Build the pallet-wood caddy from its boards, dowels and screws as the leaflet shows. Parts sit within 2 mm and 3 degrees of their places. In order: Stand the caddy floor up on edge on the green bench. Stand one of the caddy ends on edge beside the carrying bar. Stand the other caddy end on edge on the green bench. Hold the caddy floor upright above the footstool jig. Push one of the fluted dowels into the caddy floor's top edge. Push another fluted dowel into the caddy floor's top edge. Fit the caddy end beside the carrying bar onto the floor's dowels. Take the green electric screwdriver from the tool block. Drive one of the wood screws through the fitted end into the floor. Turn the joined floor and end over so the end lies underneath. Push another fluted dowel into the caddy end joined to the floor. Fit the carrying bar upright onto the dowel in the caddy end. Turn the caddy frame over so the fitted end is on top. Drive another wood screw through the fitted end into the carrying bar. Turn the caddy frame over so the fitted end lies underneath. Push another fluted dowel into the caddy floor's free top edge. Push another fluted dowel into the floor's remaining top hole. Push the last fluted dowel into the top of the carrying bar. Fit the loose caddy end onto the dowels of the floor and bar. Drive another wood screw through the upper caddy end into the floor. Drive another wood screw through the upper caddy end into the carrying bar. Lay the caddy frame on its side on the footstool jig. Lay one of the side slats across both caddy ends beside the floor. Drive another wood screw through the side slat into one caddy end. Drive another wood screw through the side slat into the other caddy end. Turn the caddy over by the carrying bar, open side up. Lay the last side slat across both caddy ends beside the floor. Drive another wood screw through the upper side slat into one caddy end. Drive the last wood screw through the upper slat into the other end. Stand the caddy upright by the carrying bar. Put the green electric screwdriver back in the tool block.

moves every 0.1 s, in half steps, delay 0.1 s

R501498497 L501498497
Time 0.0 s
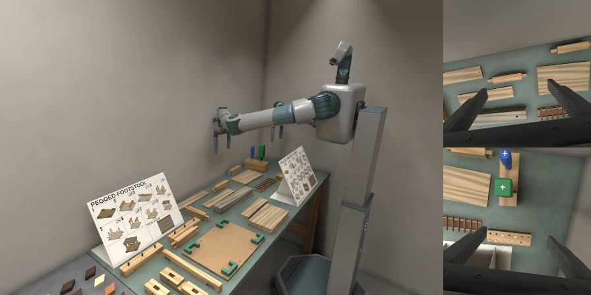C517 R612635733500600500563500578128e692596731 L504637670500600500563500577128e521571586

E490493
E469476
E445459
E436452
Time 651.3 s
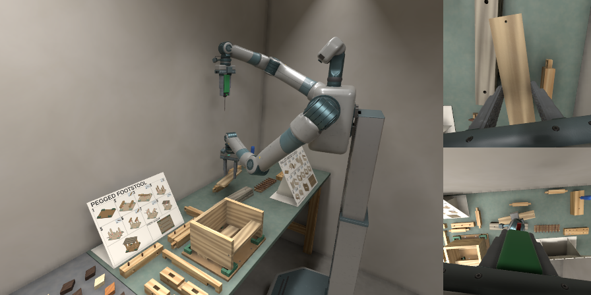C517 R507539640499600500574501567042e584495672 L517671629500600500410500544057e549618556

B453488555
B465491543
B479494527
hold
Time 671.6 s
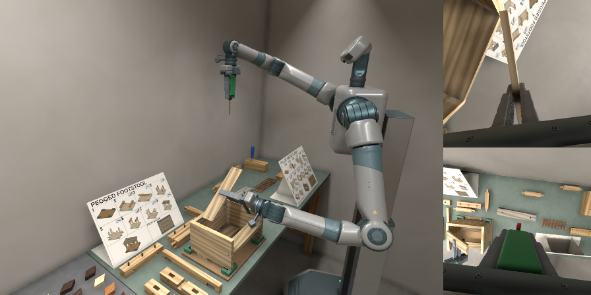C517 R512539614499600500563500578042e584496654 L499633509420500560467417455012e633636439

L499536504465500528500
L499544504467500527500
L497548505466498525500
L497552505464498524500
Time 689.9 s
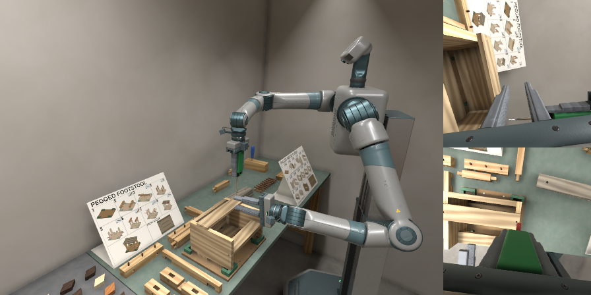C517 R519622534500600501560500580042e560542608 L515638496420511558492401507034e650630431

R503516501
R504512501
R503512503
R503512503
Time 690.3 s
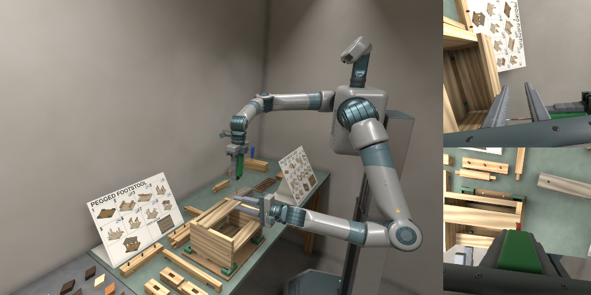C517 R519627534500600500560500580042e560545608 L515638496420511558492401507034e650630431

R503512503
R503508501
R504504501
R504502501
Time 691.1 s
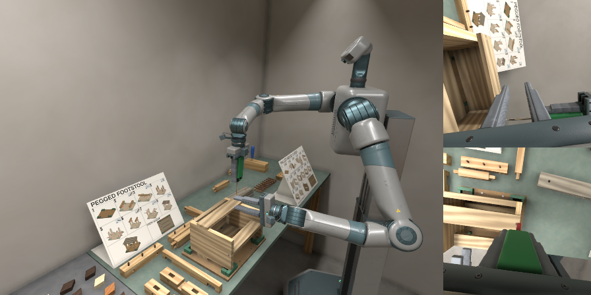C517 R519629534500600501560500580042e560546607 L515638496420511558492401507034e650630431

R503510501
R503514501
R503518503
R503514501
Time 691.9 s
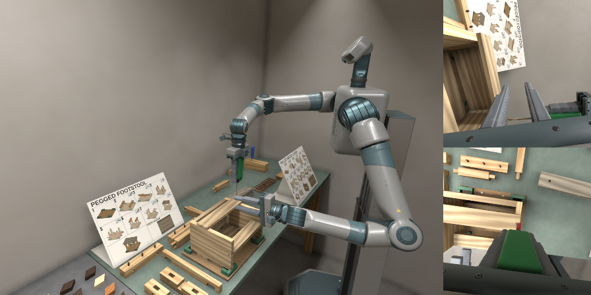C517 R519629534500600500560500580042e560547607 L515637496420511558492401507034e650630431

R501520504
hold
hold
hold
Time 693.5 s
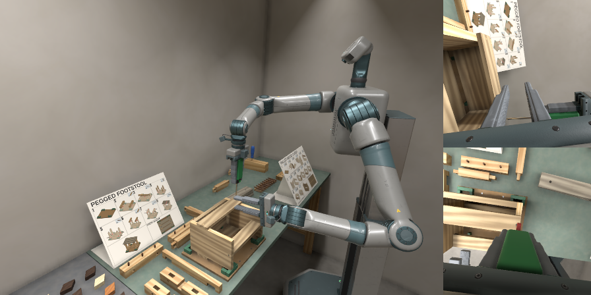C517 R519631534499600501560500580042e560548607 L515637496420511558492401507034e650630431

R505520503
hold
hold
R505520503
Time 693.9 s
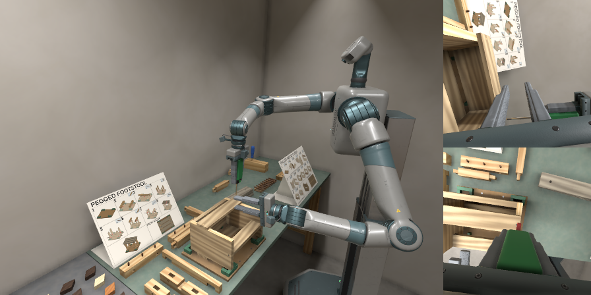C517 R519631534499600500560500580042e560548607 L515637496420511558492401507034e650630431

hold
hold
R505520503
hold
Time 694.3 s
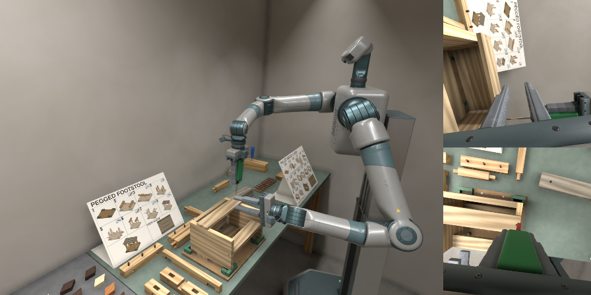C517 R519632534499600500560500580042e560548607 L515637496420511558492401507034e650630431

R505520503
hold
R505520503
hold
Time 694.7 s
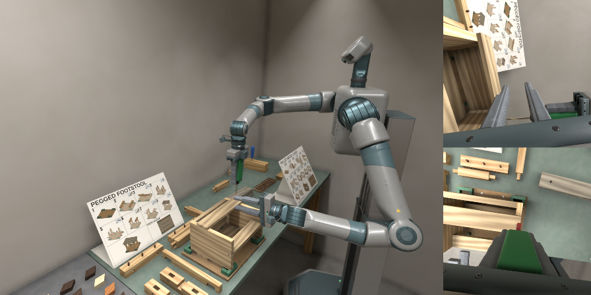C517 R519632534499600500559500580042e560549607 L515637496420511558492401507034e650630431

R505520503
hold
R505520503
hold
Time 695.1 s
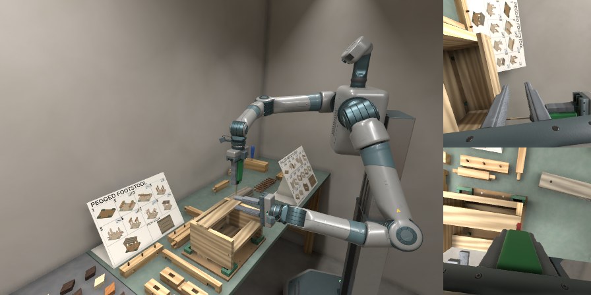C517 R519632534499600500559500580042e560549607 L515637496420511558492401507034e650630431

R505520503
hold
R505520503
R505520503
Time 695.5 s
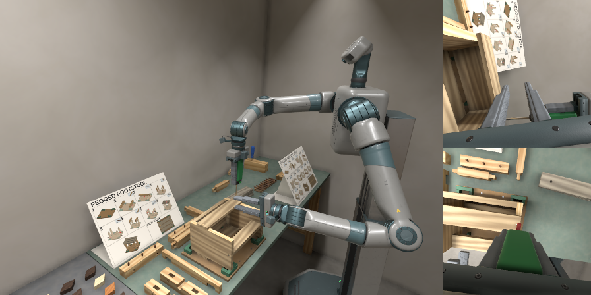C517 R519632534499600501559500580042e560549607 L515637496420511558492401507034e650630431

R505520503
R505520503
R505520503
R505522503
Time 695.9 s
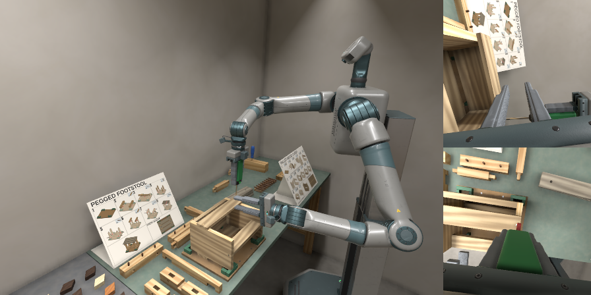C517 R519633534499600501559500581042e560549607 L515637496420511558492401507034e650630431

hold
R505520503
hold
R505520503
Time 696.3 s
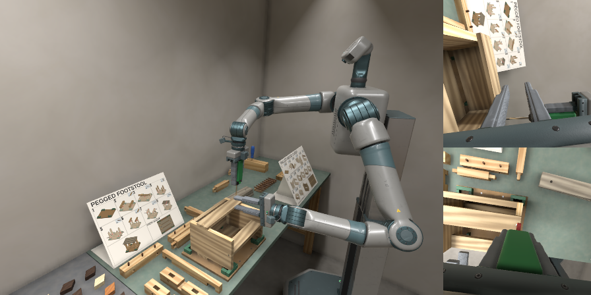C517 R519633534499600501559500581042e560549607 L515637496420511558492401507034e650630431

hold
hold
hold
hold
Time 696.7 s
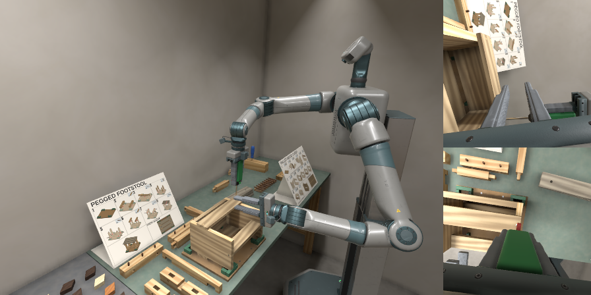C517 R519633534499600501559500581042e560549607 L515637496420511558492401507034e650630431

R505520503
hold
R505522503
hold
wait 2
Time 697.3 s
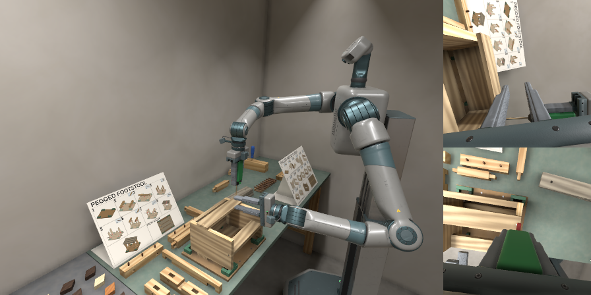C517 R519633534499600501559500581042e560549607 L515637496420511558492401507034e650630431

hold
hold
hold
hold
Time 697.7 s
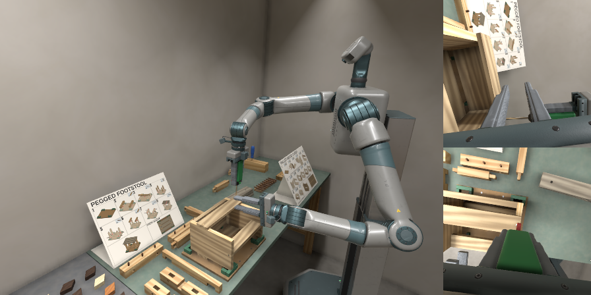C517 R519633534499600501559500581042e560549607 L515637496420511558492401507034e650630431

R505516503
R505510503499506498500
R505498503499508496500
R507484502
R510464505
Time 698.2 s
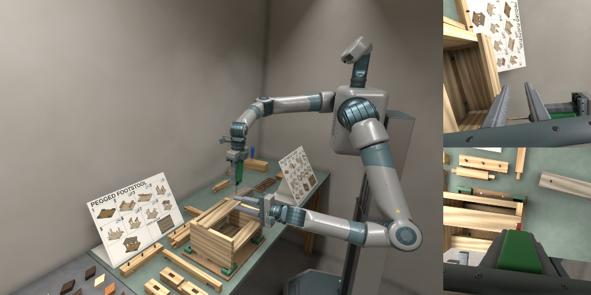C517 R519633534499600501560500580042e560549607 L515638496420511558492401507034e650630431

R514448510499504498500
R523446526
R534460548e502470554
R548482573
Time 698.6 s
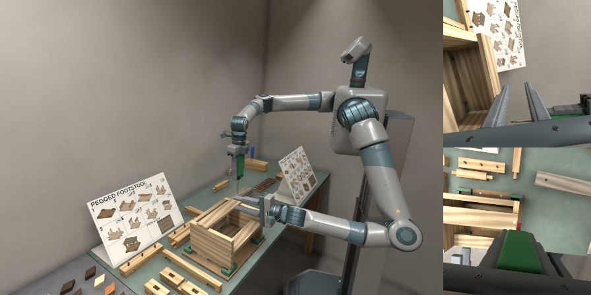C517 R522625538500600500562500578042e560545613 L515637496420511558492401507034e650630431

R558498591
R564508601
R566514603
R570516602e531502605
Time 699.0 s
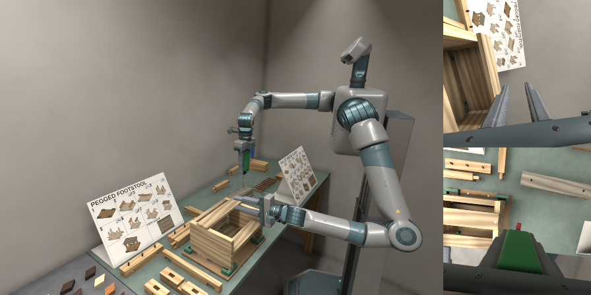C517 R530626552500600500562500578042e563543627 L515637496420511559492401507034e650630431

R570514602e535498602
R570514602e542500604
R569514604e544502599
R566514603e551504599
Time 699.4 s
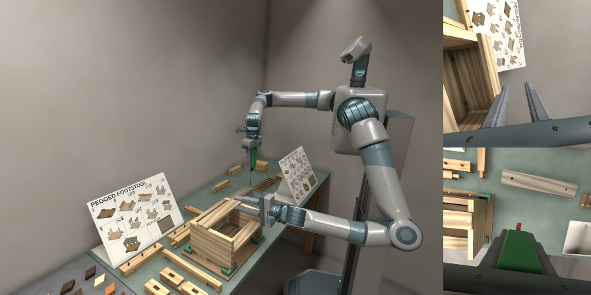C517 R542629569500600500562500578042e568543646 L515637496420511559492401507034e650629431

R566514603e557506599
R568514602e559504594
R568514602e565504593
R568514602e572502593
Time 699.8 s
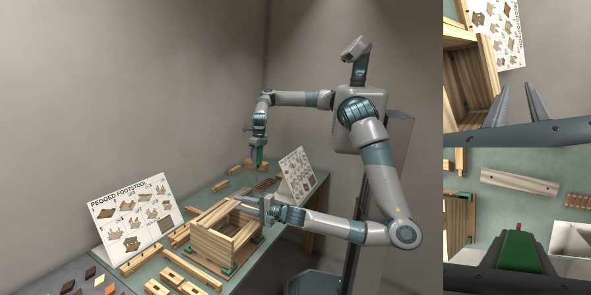C517 R553632587500600500562500578042e578544663 L515637496420511559492401507034e650629431

R568512602e577500591
R568514602e582502587
R568514600500500500500e591504587
R568514600e595504581
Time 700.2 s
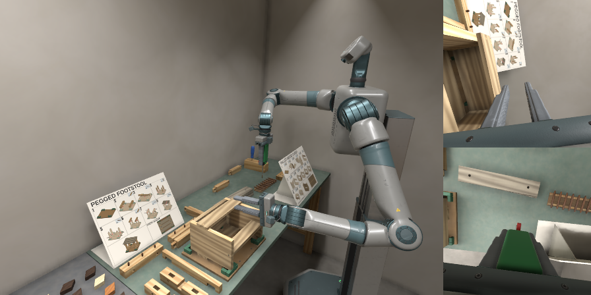C517 R564635605500600500562500578042e591545680 L515637496420511559492401507034e650629431

R568514600e600504575
R568514602e607504573
R568514602e612500567
R566514601e616502562
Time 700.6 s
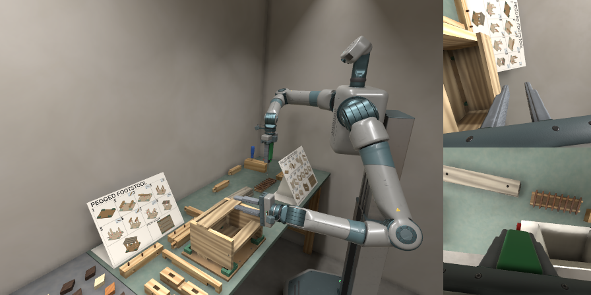C517 R575638623500600499562500578042e609545694 L515637496420511559492401507034e650629431

R568514600e621498556
R568514600e622498547
R568514600
R566512601
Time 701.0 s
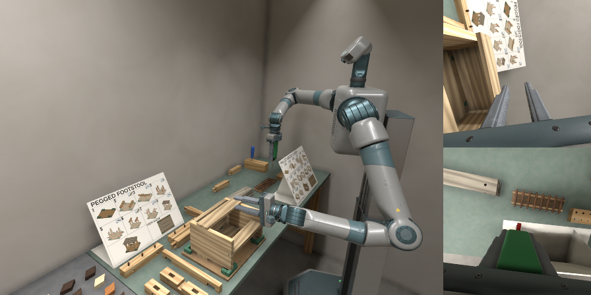C517 R588641643500600499562500578042e636545707 L515637496420511559492401507034e650629431

R566512601
R568512600
R567514598
R567514598
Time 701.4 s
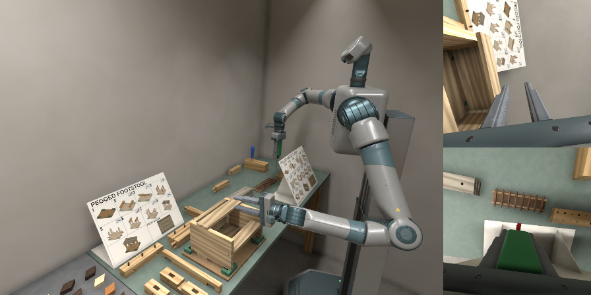C517 R598643658500600499562501578042e654545710 L515637496420511559492401507034e650629431

R567514598
R568512600
R565514599
R561516594
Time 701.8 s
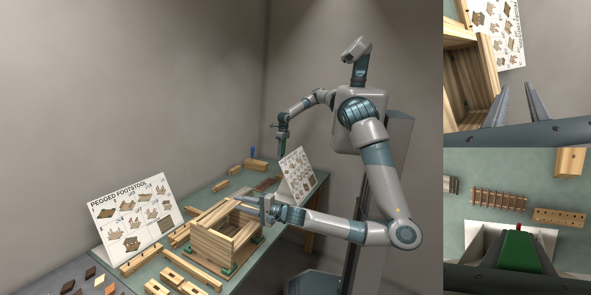C517 R610647678500600499562501578042e681546710 L515637496420511559492401507034e650629431

R556522583
R542532560
R526542536
R511540515
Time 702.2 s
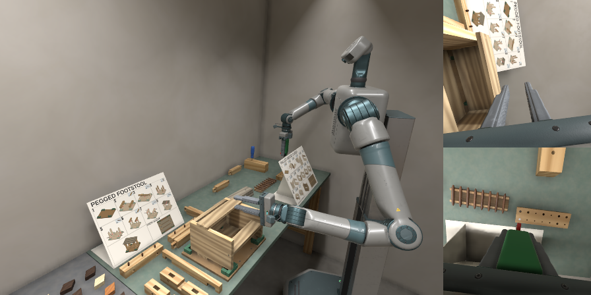C517 R618653690500600499562501578042e691546709 L515637496420511558492401507034e650629431

R506532505
R501516497
hold
hold
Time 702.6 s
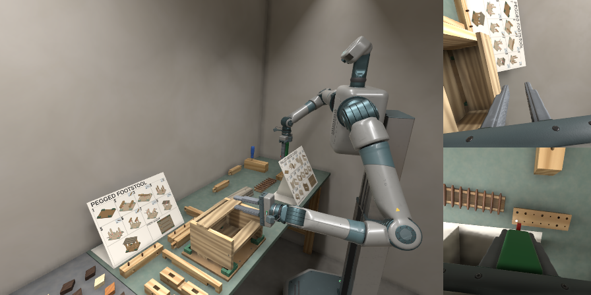C517 R619658691501600499562500578042e689546709 L515637496420511558492401507034e650629431

hold
hold
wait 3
R498496494
hold
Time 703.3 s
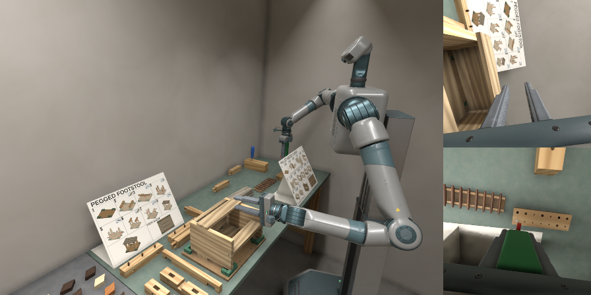C517 R619658691500600499562500578042e689546709 L515637496420511558492401507034e650629431

hold
R501494496
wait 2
R501502497
R501510497501498502500
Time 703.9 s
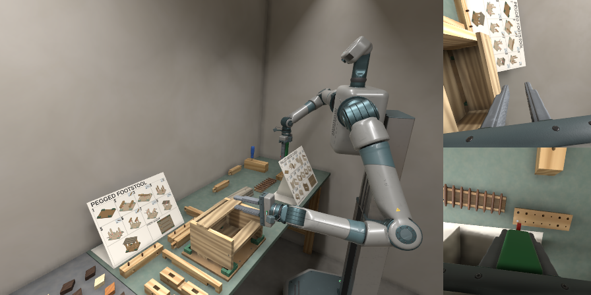C517 R618657691500600500562500578042e688546709 L515637496420511558492401507034e650629431

R502522499
R502532499503496501500
R502536499
R501534497e473502507
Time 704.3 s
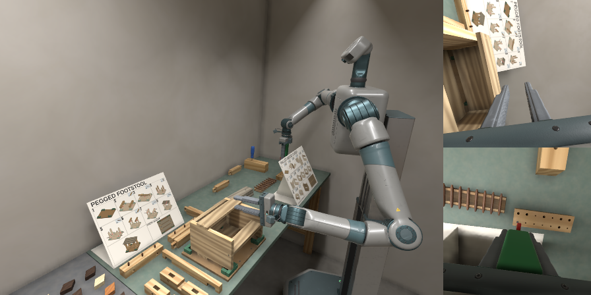C517 R618662691500600500561500579042e686548710 L515637496420511558492401507034e650629431

R501526497e478502503
R500520500e486502502
R501514497
R501512497
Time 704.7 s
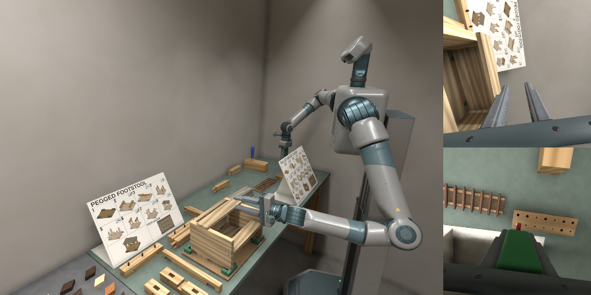C517 R618667691500600501561500579042e683548710 L515637496420511558492401507034e650629431

R499508498
R499506498
R499502496
hold
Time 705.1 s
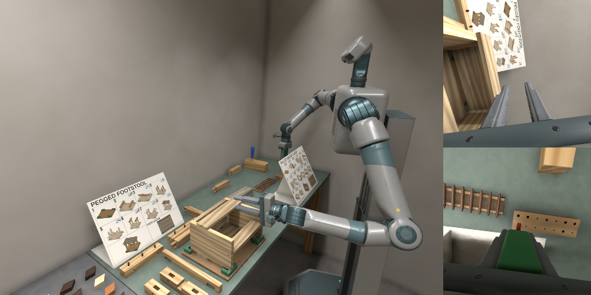C517 R618669691500600501561500579042e681549710 L515637496420511558492401507034e650629431

R505502496
R508502498
R508502499
R507502502
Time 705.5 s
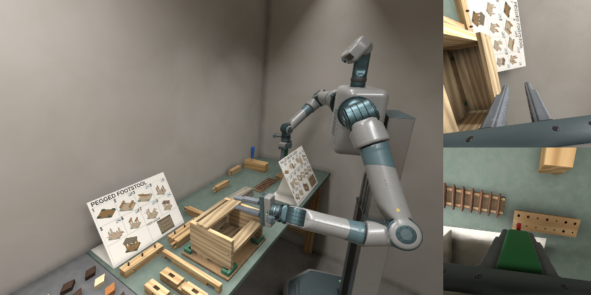C517 R618669690500600501561500580042e681549710 L515637496420511558492401507034e650629431

R501502504500500500500
hold
R498500501
R501498497
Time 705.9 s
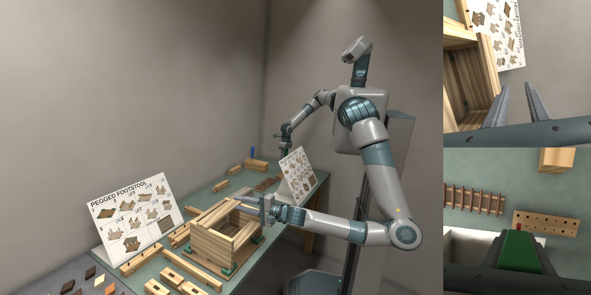C517 R618669691499600500560500580042e682549710 L515637496420511558492401507034e650629431

R503492497
R504486499
R503480497
R501476497
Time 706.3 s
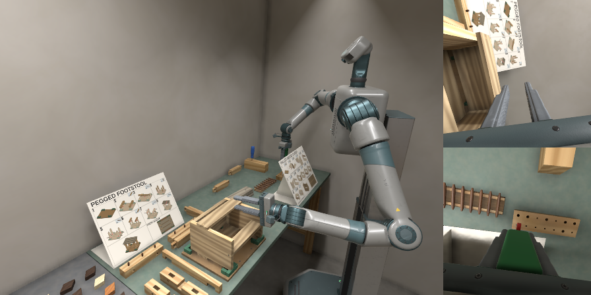C517 R618668691500600501561500580042e683548710 L515637496420511558492401507034e650629431

R501476496
R501476496
R501478497
R502476499
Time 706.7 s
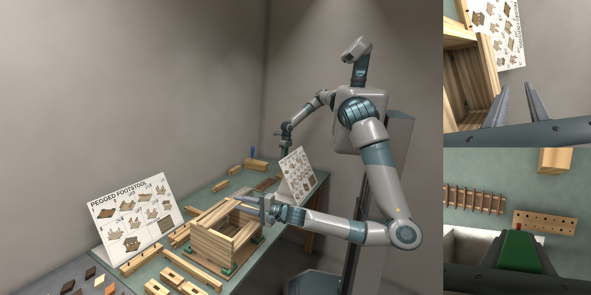C517 R618665691499600501561500580042e685548710 L515637496420511558492401507034e650629431

R502474499
R501470497
R501464496
R501458496
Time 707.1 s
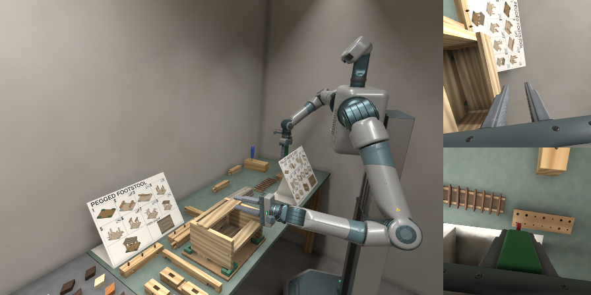C517 R618662691500600501561500580042e687547709 L515637496420511558492401507034e650629431

R501462497
R501470497
R501482497
hold
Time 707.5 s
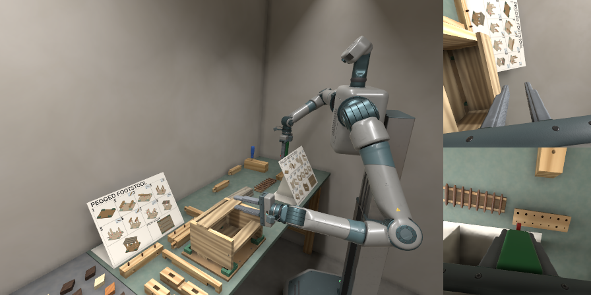C517 R618656691499600501561500580042e690546709 L515637496420511558492401507034e650629431

hold
hold
R499488503
R496476508
R492460513
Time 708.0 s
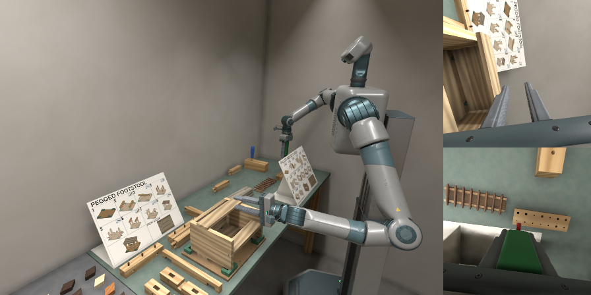C517 R618655691500600500561500580042e690546709 L515637496420511558492401507034e650629431

R489450518
R490452516
R492462513
R495476506
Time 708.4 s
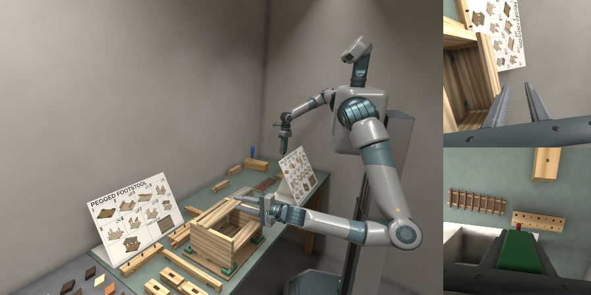C517 R616648694499600500561500580042e692545708 L515637496420511558492401507034e650629431

hold
hold
hold
B500501500
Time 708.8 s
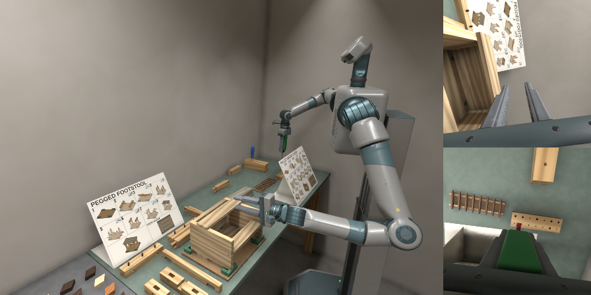C517 R615645695500600501561500580042e693545708 L515637496420511558492401507034e650629431

B502506500
B506517500
L498502494500500500500 B511530500
L494504489 B515541500
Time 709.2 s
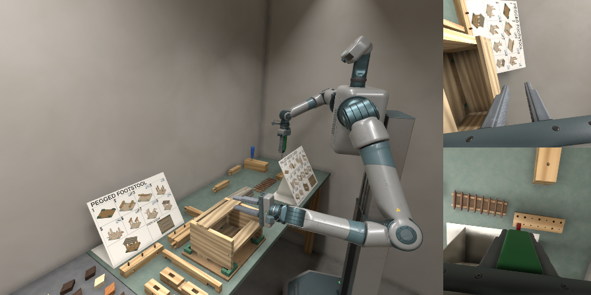C517 R614646692499600500561501580042e691545706 L513637494419511558492401507034e648629428

B518550501
B520556501
B522559500
B522560500
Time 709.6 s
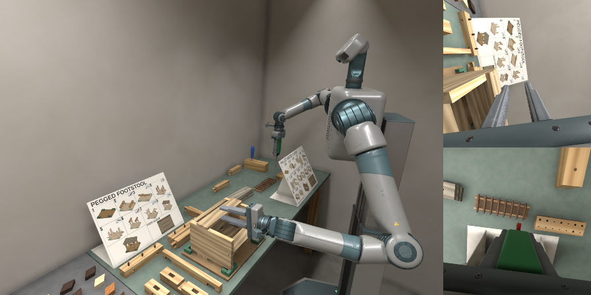C517 R596645669500600501560500580042e673545683 L495638470419511558492401507034e631629405

B521558500
B519553501
B517546501
B514537500
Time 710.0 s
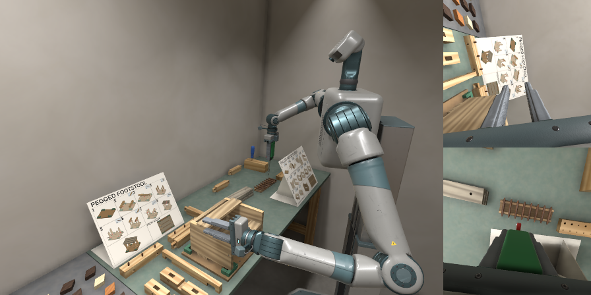C517 R580645649500600501560499580042e658545663 L480638450419511558491401507034e616629386

R505498503 B510527500
B505514500
hold
hold
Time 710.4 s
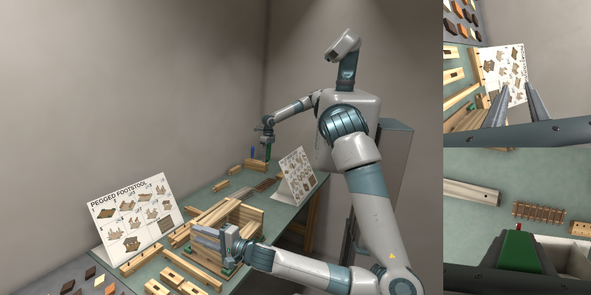C517 R575645643500600501560499580042e653545657 L475638443420511558491401507034e611629379

hold
hold
hold
hold
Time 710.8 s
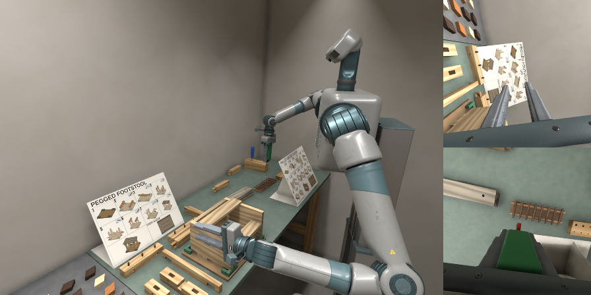C517 R577646644499600500560500580042e654545657 L476637445419511558492401507034e611629380

hold
hold
hold
hold
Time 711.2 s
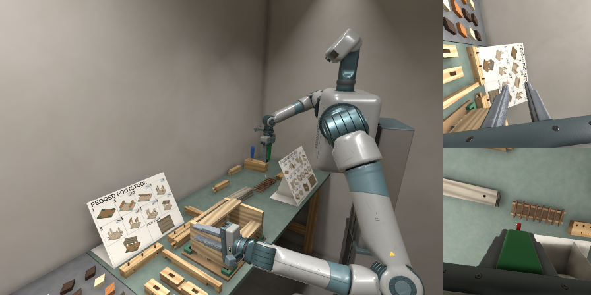C517 R576645644500600501560500580042e653545657 L476637445419511558492401507034e611629380

hold
hold
R490492488
R475488481502500499500
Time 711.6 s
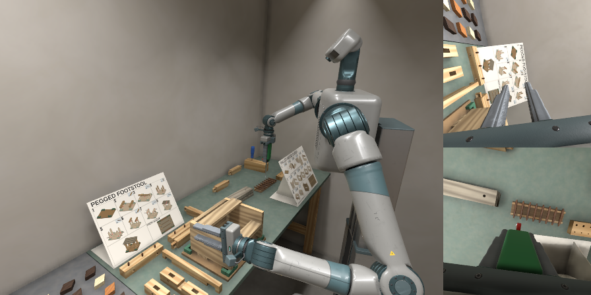C517 R576646644500600500560500580042e653545657 L476637445419511558492401507034e611629380

R451480463
R429474449504502499500
R417470436504502499500
R411468430504502499500
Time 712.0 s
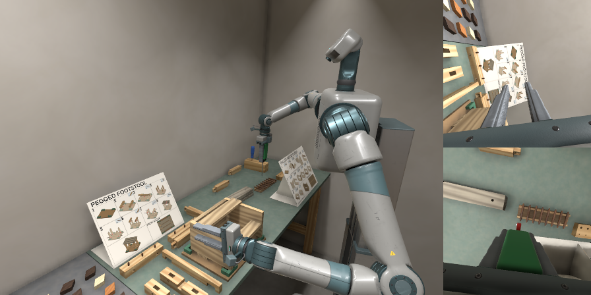C517 R567643638500600502561498579042e645545659 L476637445419511558492401507034e611629380

R411468423504502499500
R410468419503502501500e379494501
R410466415503502503500e374490494
R410466415503502503500
